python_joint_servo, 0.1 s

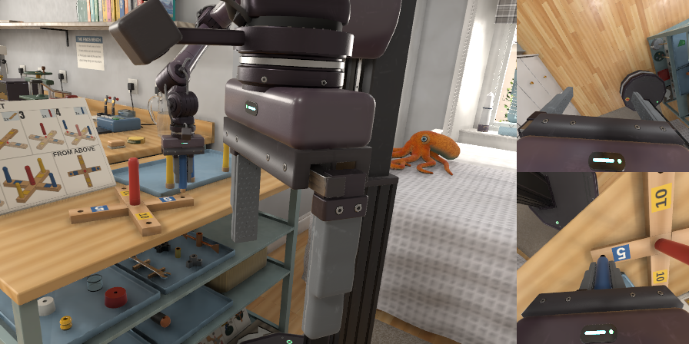R joints 19 73 -68 115 -51 -34 27, 258 -296 81, 0 0 -100, 100 -3 0, 22. L joints -14 107 -10 99 -63 12 103, 375 520 284, 0 1 -100, 0 -100 -1, 110. Torso joints 860. Base. Camera 487 731 419, -39 -87 -29, -92 39 6
right.servo_j([0.339, 1.274, -1.189, 2.015, -0.885, -0.589, 0.480])
right.gripper.move(0.022)
left.servo_j([-0.242, 1.871, -0.179, 1.735, -1.099, 0.212, 1.795])
left.gripper.move(0.110)
torso.move(0.860)
base.move(0.000, 0.000, 0.000)

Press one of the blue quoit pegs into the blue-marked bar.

right.servo_j([0.338, 1.276, -1.189, 2.013, -0.882, -0.585, 0.476])
right.gripper.move(0.000)
